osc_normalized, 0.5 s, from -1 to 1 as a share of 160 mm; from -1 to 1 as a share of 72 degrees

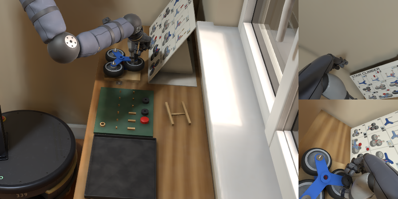R 490 -170 835, 0 -1 -100, 56 83 -1, 34, tips 15 22 124, 24 71 125, 6 72 125, -10 40 66, -21 39 60. L 610 -24 1313, 0 0 -100, -100 0 0, 96, tips 15 12 123, 21 -106 124, 4 -106 125, -13 -107 122, -28 -104 102. Camera 110 -1605 1815, 24 74 -63, 97 -24 8

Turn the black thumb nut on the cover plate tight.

[0.002, -0.001, 0.008, -0.001, 0.003, 0.655, 0.28, 0.000, 0.000, 0.000, 0.000, 0.000, 0.000, 0.000, 0.000, 0.000, 0.000, 0.000, 0.000, 0.000, 0.000, 0.000, 0.000, 0.000, 0.000, 0.000, 0.000, 0.000, -1.00, 0.000, 0.000, 0.000, 0.000, 0.000, 0.000, 0.000, 0.000, 0.000, 0.000, 0.000, 0.000, 0.000, 0.000, 0.000]
